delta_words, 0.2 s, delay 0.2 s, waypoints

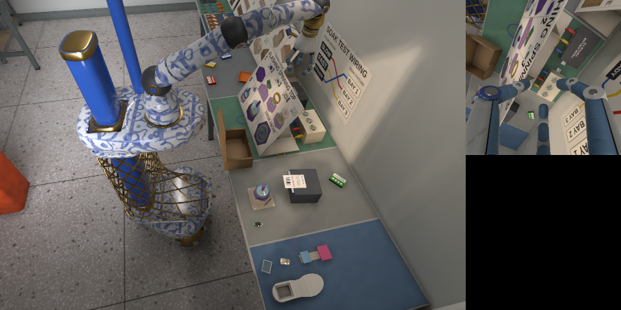R 297 693 987, -6 100 0, 97 6 23, 50, tips 0 -33 147, 29 16 146, -28 17 147. Base. Camera 1808, 3 80 60, 100 -4 0

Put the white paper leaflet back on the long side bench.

R right 4 up 8 away 1 tipaway 0 close 1t500498499i500500500m500500500 B500500500
